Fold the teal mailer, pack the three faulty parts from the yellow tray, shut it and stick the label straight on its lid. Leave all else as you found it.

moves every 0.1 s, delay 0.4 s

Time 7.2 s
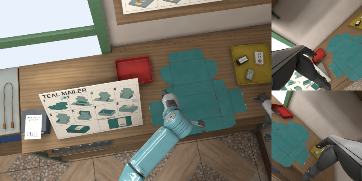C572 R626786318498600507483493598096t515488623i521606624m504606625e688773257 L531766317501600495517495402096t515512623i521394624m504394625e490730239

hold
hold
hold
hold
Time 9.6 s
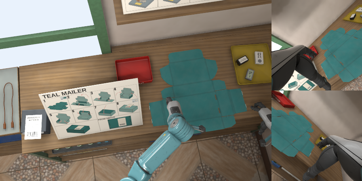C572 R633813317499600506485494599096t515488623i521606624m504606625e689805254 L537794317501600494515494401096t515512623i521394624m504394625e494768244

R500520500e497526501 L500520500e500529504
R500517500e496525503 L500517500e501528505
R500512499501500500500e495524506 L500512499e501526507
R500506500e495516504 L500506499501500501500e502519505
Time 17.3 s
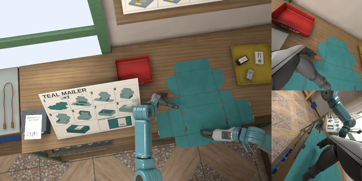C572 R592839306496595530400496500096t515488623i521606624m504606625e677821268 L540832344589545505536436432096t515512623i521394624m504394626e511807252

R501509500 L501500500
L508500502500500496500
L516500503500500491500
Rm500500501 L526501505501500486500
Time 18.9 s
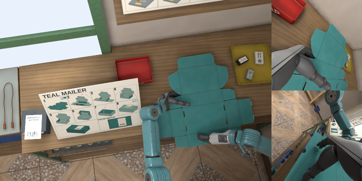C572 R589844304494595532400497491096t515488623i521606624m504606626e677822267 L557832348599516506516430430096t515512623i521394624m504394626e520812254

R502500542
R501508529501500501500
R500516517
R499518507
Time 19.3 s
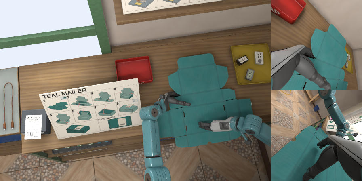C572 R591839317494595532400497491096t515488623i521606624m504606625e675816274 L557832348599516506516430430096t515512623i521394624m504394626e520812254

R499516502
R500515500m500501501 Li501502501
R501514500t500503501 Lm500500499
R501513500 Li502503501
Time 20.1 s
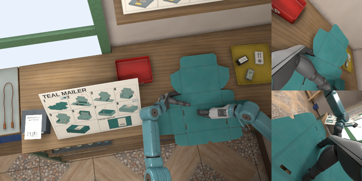C572 R591844333493594534400496491096t515485622i520605624m504606625e670813277 L557833347599516506515430431096t515512623i520392623m504394626e520812254

Rt502507503 L500499501501500500500m500500501
Ri504501500 L501497500505501501500i503504502
Rt502508503 L504495498510502502500
L506491494517503504500
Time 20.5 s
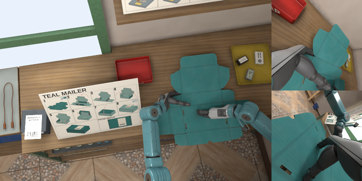C572 R591844333494594534400496492096t514485622i520605624m504607626e670813277 L557833347599516506515429431096t515512623i520394624m504393625e520812254

Rt502509503 L507488490522504505500
L506487483525504505500
Rt501510503i505500501 L505488477525504505500
L505493472525504506500
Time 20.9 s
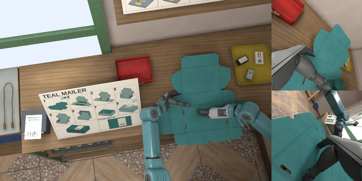C572 R591844333494594534400496492096t515485622i520606624m504607626e670813277 L557832347598516506516434426096t515512623i521394624m504393626e520813253

R500512499499499499500t502510503i505499501 L506497470525504506500
L505504469525504506500
Rt504510503i501498501 L504508470524504506500
R501511500t504511503 L503511473521503506500i500501500
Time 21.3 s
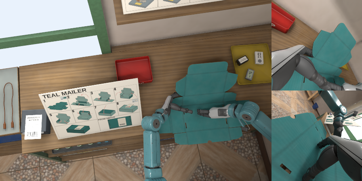C572 R591844334493594534400496492096t515486622i520607624m504607626e671813277 L559827340597521508516463408096t515512623i521395624m504393626e518823242

Ri500497501 L502512478518503505500i499500500
L501508487511502503500
Ri499496501 L501504497502501501500i499498499
Rt505511503i498495501 L500497511491500497500
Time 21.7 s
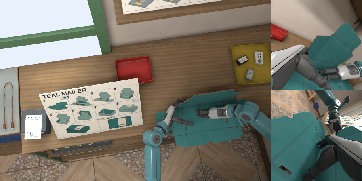C572 R591844333494594534400497492096t514486622i524608624m504607626e670813277 L560827327596526512513499401096t515512623i523396625m504393626e519832227

Rt506512504i498495502 L498492522482498495500i499501500
Ri498495502 L495491531476497494500
Ri498494502 L491495535473496493500i499497499
Rt507512504 L483503534472496493500i500495498
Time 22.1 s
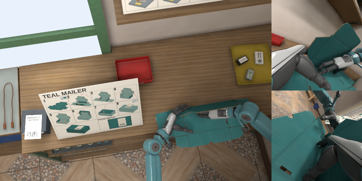C572 R591844333494594534400497491096t513487622i524608623m504607626e670813277 L561830321595528515510517402096t515512623i522394624m504393626e521835220

L474510529472495495500i500494498
Ri499494502 L469512517473493498500
L470510506475491502500i500497499
Rt507512503 L476508499480492505500
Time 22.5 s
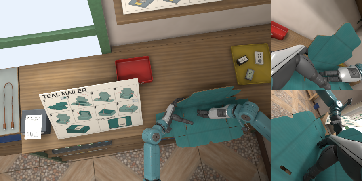C572 R591844333494594534400497491096t514487623i522607624m504607626e670813277 L559826332597523509513485402096t515512623i521398626m504393626e518828233

Ri500493501 L483505497485494505500i500501500
L491503498492497503500
Ri500493501
Ri500492503
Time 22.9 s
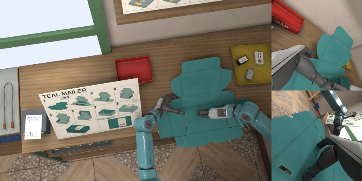C572 R591844333494594534400497491096t514487623i521606624m504607626e670813277 L548830340597523509521448417096t515512623i521393624m504393626e513819243

Rt507513504i500489504 L500501501500500500500
Ri501488504
Rt507513504i501488503
hold
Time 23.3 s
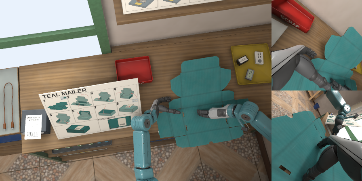C572 R591844333495594534400497491096t515487623i520605624m504607626e670813277 L543832339595529511528438426096t515512623i521394624m504393626e510816243

Rt507513504i501490502 L503499494
Ri502491502 L506497485
L508492478
L510485476e489506480
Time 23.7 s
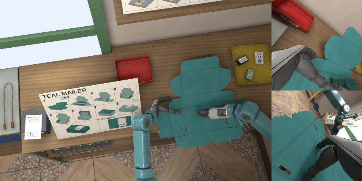C572 R591844333494594534400497491096t515487623i520603625m504607626e670813277 L543832339595529511528438426096t515512623i521394624m504393626e509816243

L516483480i500501501
Rt506513503i502490502 L521484486i500502501
L526489495
Ri502490502 L530494504
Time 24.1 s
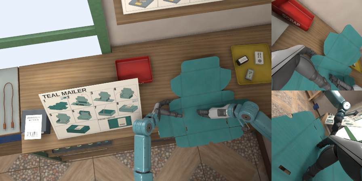C572 R591844333493594534400496491096t516488623i520602625m504607626e670813277 L545830333595530512528438426096t515512623i521393623m504393626e508819238

Rt506514503i502490502 L531501513i501503501
Ri502489502 L528507518
L522513519
Rt506514504 L516515518i500499500m500501499
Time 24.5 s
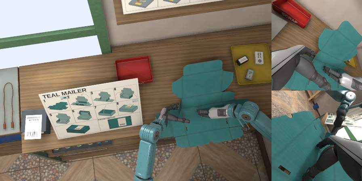C572 R591844333494594534400496491096t516487623i521601625m504607626e670813277 L553823326595530512528438427096t515512623i521393624m504393626e506821234

L509512513
Rt506514504 L503505505
L491495493m500499500
L479487482m500498500
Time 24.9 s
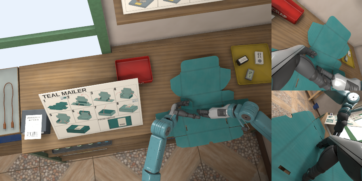C572 R591844333494594534400496491096t516487623i521601625m504607626e670813277 L565825332595529511528438426096t515512623i522396625m504393626e514821240

L467483477
Ri501489502 L461484477m500499500
Rt505514503 L463487482
L471491487t500499500i500501500m500501500
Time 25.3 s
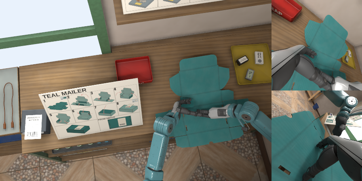C572 R591844333493594534400496491096t516488623i521601625m504607626e670813277 L567827335595529511528438426096t515512623i522394624m504395625e515821241

Rt505514503 L482495493503502502500
L491498496507503504500m500502500
L494497497514505507500t500498501i500501501m500503501
L494495495519507511500t500497501i500503501m500505500
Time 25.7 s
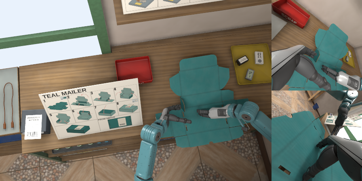C572 R591844333493594534400496491096t516488623i521601625m504607626e670813277 L551820325595529512528438426096t515512623i522394624m504393625e505820233

Ri502489503 L494494492521508512500
Rt505514504 L494494491522508512500t500496501i500504501m500501500
Ri502490502 L495495490522508512500m500501501
L495495488522508512500t500490502i499506501m500503500
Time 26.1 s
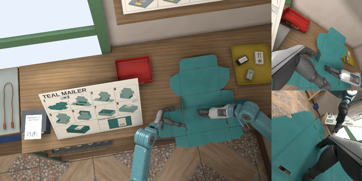C572 R591844333493594534400496491096t515488623i521600625m504607626e670813277 L546818322593534511528449419096t515511623i522396624m504395625e501820229

L495496487522508512500t500497500i500503500m500504500
L496496486522508512500t500492501i500505501m500502500
L498498484522508512500t500504499i500498499m500501500
L499500483522509512500t500499499i500502499m500505500
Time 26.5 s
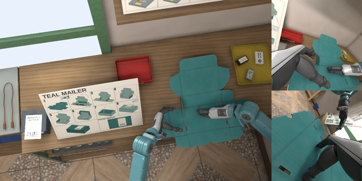C572 R591844333493594534400496491096t515488623i521600626m504607626e670813277 L543816318588546514524483405093t515507624i522400626m504398625e498821222

L502503482521508512500
L506506481521508512500i500504500m500505500
Rt505513503 L512510480520508512500t500496500i500505500m500505500
L515512480519507511500t500493501i500506501m500502500
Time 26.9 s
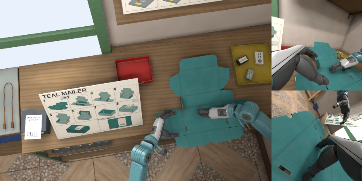C572 R591844333493594534400496491096t515488623i521600626m504607626e670813277 L541814311580556521513518403083t515500625i521404626m504401625e497823212

Ri502490502 L519516480519507511500t500499500i500501500
L522519479519507511500t500496500i500504500m500505500
L524521478519508510500
L524522478519508510500m500505500
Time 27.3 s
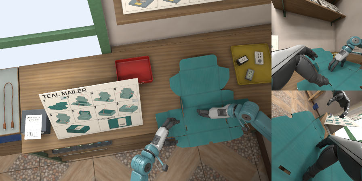C572 R591844333493594534400496491096t515488623i521600626m504607626e670813277 L542816304574561530498546411079t516500624i521407625m504407625e498825201

L523524478518507511500t499496500i500504500m500505500
L523525479518507511500i500504500m500505500
L523526484516506510500t500496500i500504500m500505500
L523527492513505508500t500497500i500504500m500505500
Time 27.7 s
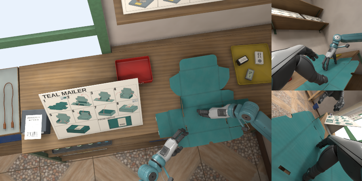C572 R591844333493594534400496491096t515488623i521600626m504607626e670813277 L552823294567562541479569431068t516495625i521413626m504412625e506830191

Rt505513504 L524529503508504505500t500497500i500504500
L524529513504502502500t500496500i500504500m500503500
L522526521t500496500i500503500
L518522524t500496500
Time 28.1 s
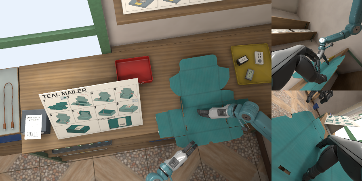C572 R591844333493594534400496491096t515488623i521600626m504607626e670813277 L562833285562559551462580454059t515491625i521417626m504418625e518835182

L510512524t500494499i500505499m500503499
L502501521t501488499i500509499m500505499
L498493513t500499500i500499500m500499500
L498488504
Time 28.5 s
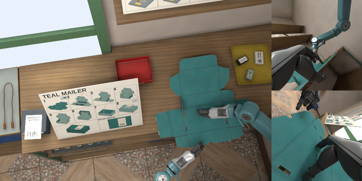C572 R591844333493594534400496491096t515488623i521600626m504607626e670813277 L572845289562557554458582462051t515487625i521421626m504422625e527839186

L499479500
L500471500t500503500i500498500m500499500
L499467506t499501500
L498468513
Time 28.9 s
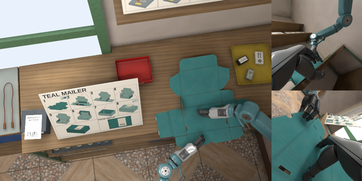C572 R591844333493594534400496491096t515488623i521600626m504607626e670813277 L574847297562557554458582462038t516479624i521428625m504425625e529840194

Rt504512503 L496473522t498496500
L495480528t498494500
Rt504511503 L494488532t498491499
L494496534t497489499
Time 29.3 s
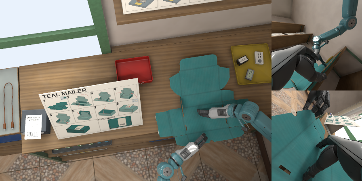C572 R591844334493594535400496492096t515488623i521600626m504607626e670813277 L574836297562558554457582461051t516488625i521422625m504422625e525839195

L494506533t496489499
Rt504510503 L495515529t495489499
L496521520
Ri503491502 L498523511t494495499
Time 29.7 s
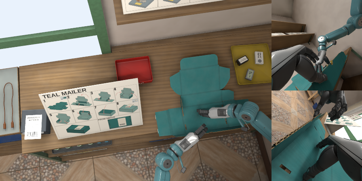C572 R591844334494594535400496492096t515489623i520599626m504607626e670813277 L572827307562558554457582461053t517490625i521422625m504422625e522838207

L499523505t495499500
Rt505509503 L501523505t494504501
L502519506t493511502
Rt505508502 L503515506t492518504
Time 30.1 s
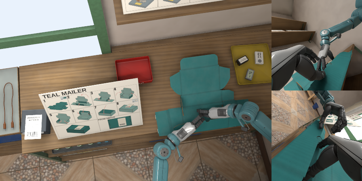C572 R591844334493594535400496492096t515489623i520599626m504607626e670813277 L571830318562557554458582461042t517479624i521422625m504422625e524837216

Ri504492501 Lt492523504
Rt505507502 Lt491527504
Lt491531504
Ri504492502 Lt491534503
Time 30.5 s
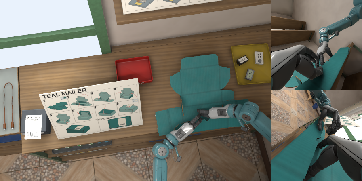C572 R591844334493593535400495492096t515489623i520598626m504607626e670813277 L569835318562557554458582462029t518466620i521422625m504422625e525837216

Lt492537502
Rt506507502i504491502 Lt492539501
Ri504492501 Lt492541500
Ri504493501 Lt492543499
